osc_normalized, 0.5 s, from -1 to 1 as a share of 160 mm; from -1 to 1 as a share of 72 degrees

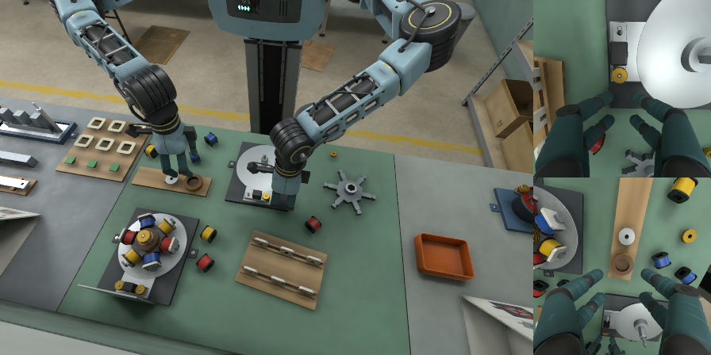R 508 -122 116, 0 0 -100, -98 -17 0, 48, tips 19 -32 131, 19 32 131, -19 32 131, -19 -32 131. L 518 134 44, 0 -1 -100, -100 0 0, 22, tips 18 19 131, 19 -19 131, -19 -18 131, -19 19 131. Base. Camera 839 146 647, -52 -9 -85, -19 98 0

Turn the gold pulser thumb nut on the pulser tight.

[-0.001, -0.013, -0.001, 0.000, 0.000, 0.000, 0.13, 0.000, 0.000, 0.000, 0.000, 0.000, 0.000, 0.000, 0.000, 0.000, 0.000, 0.000, 0.000, 0.178, -0.020, 0.004, 0.000, 0.000, 0.000, 0.61, 0.002, 0.007, 0.004, 0.000, 0.000, 0.000, 0.000, 0.000, 0.000, 0.000, 0.000, 0.000, 0.000, 0.000, 0.000]
